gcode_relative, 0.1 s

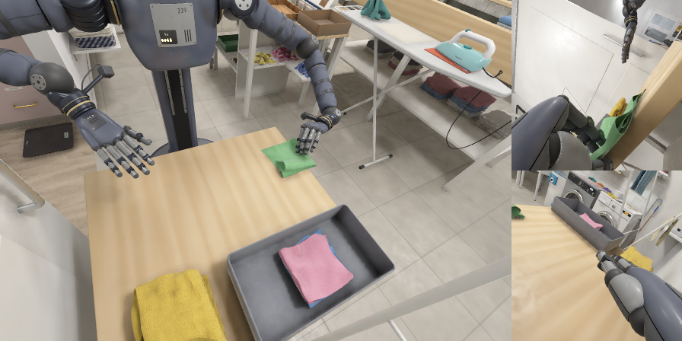R 440 -216 904, 12 24 -96, 91 37 21, 30, tips 55 104 74, 27 144 97, 5 153 102, -18 145 97, -40 123 85. L 513 294 814, 53 -65 -55, 0 64 -77, 10, tips 15 -23 125, 21 -47 124, 4 -49 125, -13 -51 122, -28 -51 109. Base. Camera 926 -158 1389, -52 36 -77, 44 89 12

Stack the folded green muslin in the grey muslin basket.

T1 G91 G1 X0.0 Y0.0 Z0.0 A0.0 B0.0 C0.0 S29.3
T2 G91 G1 X0.0 Y0.0 Z0.0 A0.0 B0.0 C0.0 S0.0
T2 M100 (thumb) 2.0 -15.1 -7.6
T2 M100 (index) -1.1 8.3 -4.4
T2 M100 (middle) 0.5 4.3 -2.5
